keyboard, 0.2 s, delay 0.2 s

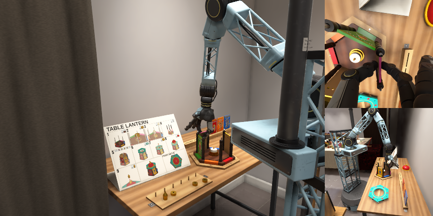R 236 451 1300, -5 99 9, -59 -11 80, 2, tips 0 -13 176, 30 116 164, 0 12 178, -30 115 164. Base. Camera 1377, 0 21 98, 100 2 0

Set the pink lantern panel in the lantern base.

> z4 thumb 0 -4 1 middle 0 4 0
